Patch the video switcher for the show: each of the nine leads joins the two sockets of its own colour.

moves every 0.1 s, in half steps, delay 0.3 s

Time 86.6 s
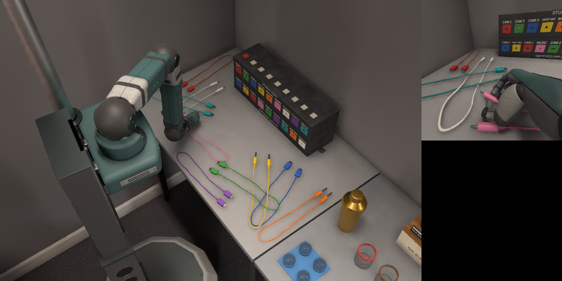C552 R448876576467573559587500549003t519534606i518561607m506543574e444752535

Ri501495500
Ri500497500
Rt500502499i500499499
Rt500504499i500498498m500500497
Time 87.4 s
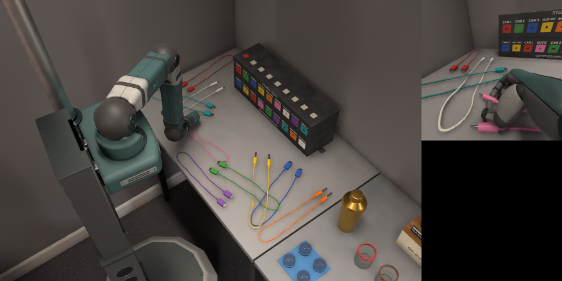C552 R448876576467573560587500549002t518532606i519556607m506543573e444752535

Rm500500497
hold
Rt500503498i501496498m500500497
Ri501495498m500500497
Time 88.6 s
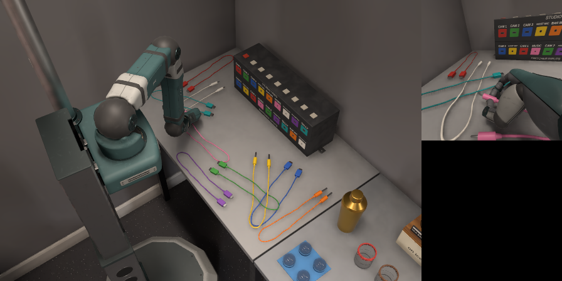C552 R453865575466570562592510538001t518534606i519556608m506545563e449737535

R607464482500568550500t500503498i501495497m500500499
R609498480500570548500
R611526480500572546500t500504498m500500498
R613544480500572546500t500503498
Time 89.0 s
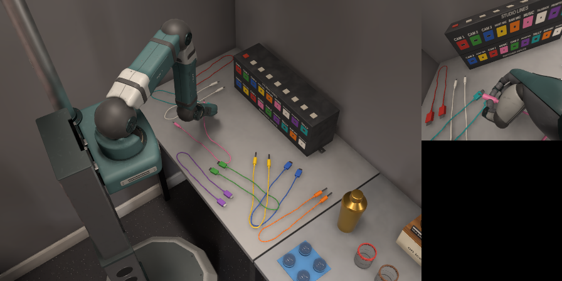C552 R472853573472562574592539502001t518534606i519556608m506544565e458723530

R612548488499568540500
R610544506498552528500
R600536521500534516500
R575526526499518508500
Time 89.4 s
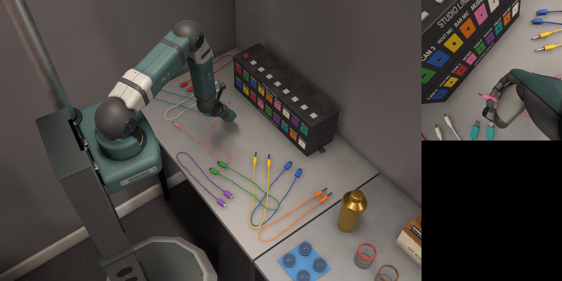C552 R498857570497555584556570456001t518534606i519556608m506545563e470725522

R550514521
R523504509
Rt500501499m500501500
Rt500499500i500497499m500500501
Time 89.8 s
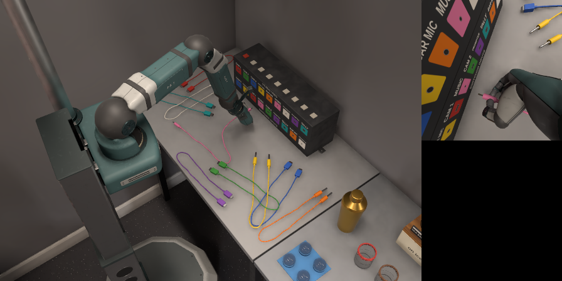C552 R517865575509556583536575445001t518534606i519556608m506545563e474735520

Rm500500502
R504500502502502500500m500499503
R509500505502504500500t500501499
R515500508502504500500m500500502
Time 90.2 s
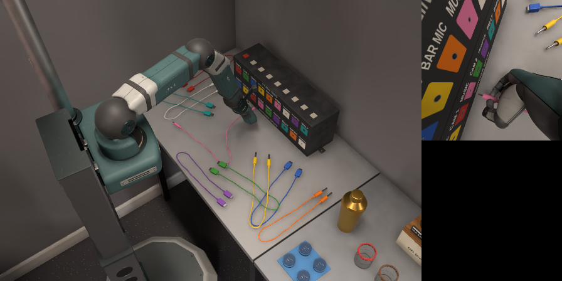C552 R519865575510556583537575445002t518533606i519556608m506545563e474735519

R517500510502504500500
R515500510
R511500506
R508500503
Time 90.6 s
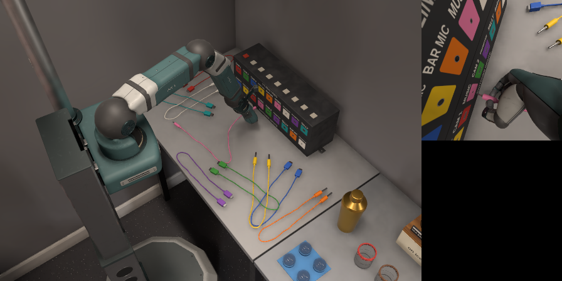C552 R521865577512554583535576445002t518533606i519556608m506544566e474737519

R504500502
R504500502
hold
hold
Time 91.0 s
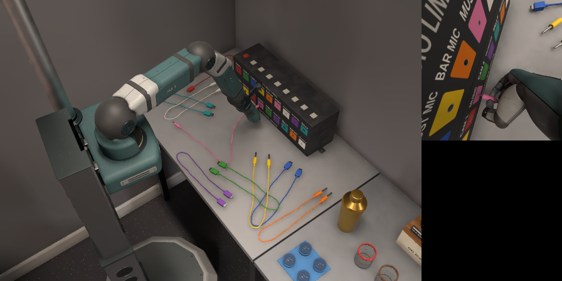C552 R523865578512554583535576445002t518533606i519556608m506544566e475738519

R502498500502502500500
R504496501t501502499i501496498
R507498505m500500499
R509500507t501504499i501495497m500500498
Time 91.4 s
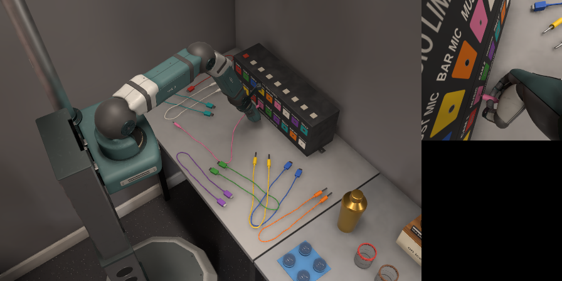C552 R524865578512554583535576445002t517533606i519556608m506544566e475738519

R509500505t501504499i501494497
Rt501505498i501493496m500501498
Rt501506497i501492496
R501498504t502507497
